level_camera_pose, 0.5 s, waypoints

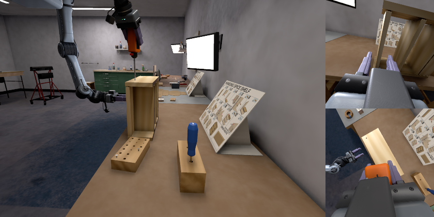R -128 -85 784, 22 83 52, 93 0 -38, 46. L -228 229 1007, 100 1 -6, -6 0 -100, 45. Base. Camera 1227, 1 28 96, 100 -2 0
R468479446522583552593500462046 L443557502600501494494500400045 B500500500

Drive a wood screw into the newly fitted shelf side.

R468481446522583552592499462036
